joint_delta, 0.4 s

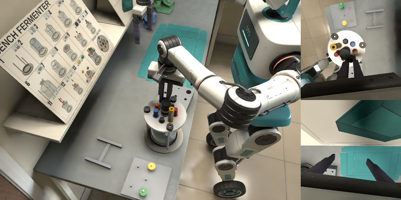R joints 103 37 -97 76 -80 94 -119, 549 -240 231, 0 0 -100, -39 -92 0, 128. L joints 110 38 -104 102 -76 86 -46, 453 169 215, 1 2 -100, 95 -30 1, 15. Torso joints 383. Base. Camera 500 791 973, 1 -63 -77, -100 -2 0

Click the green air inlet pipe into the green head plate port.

R501502500502500500501500 L504499505499506507501492 B500500500
